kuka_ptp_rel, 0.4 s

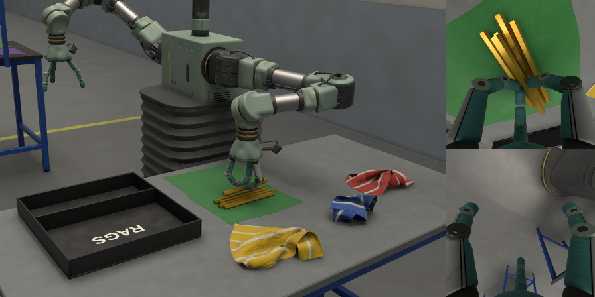R joints -30 130 26 113 -84 81 104, 414 -346 190, 0 0 -100, 0 100 0, 142, tips 0 -82 147, 71 41 147, -71 41 147. L joints 91 115 -101 137 -129 101 85, 179 486 37, -1 0 -100, -7 100 0, 7, tips 0 19 133, 7 -4 133, -7 -5 133. Torso joints 342. Base. Camera 1059 1560 655, -56 -75 -34, -81 58 4

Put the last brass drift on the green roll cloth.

L: PTP_REL {A1 -0.12, A2 -0.18, A3 -1.71, A4 -0.41, A5 -0.45, A6 -1.80, A7 0.77}
L: GRIP(0.0)
